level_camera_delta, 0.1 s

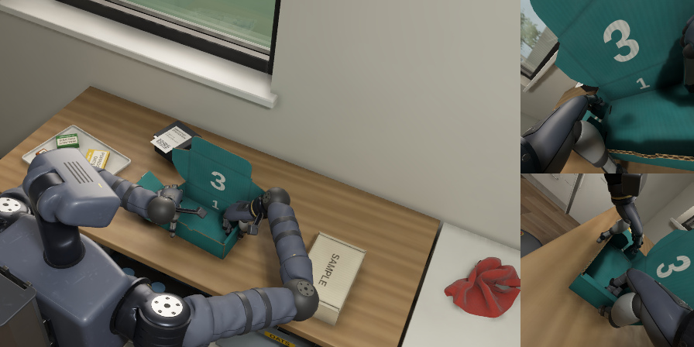R 37 1343 1110, 0 100 3, -90 -1 44, 4, tips 16 36 124, 23 55 124, 6 54 123, -10 44 55, -22 42 51. L -141 1333 1166, 0 98 19, -3 19 -98, 96, tips 15 20 119, 21 -113 119, 6 -113 122, -14 -119 115, -29 -112 97. Base. Camera 2160, 6 70 71, 100 -8 0

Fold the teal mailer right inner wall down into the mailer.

R502501498502501510496t504534483i498488495m499491495r500500502l501500500 L500501501500499500500t500500500i500500500m495490496r504513504l500500500 B500500500
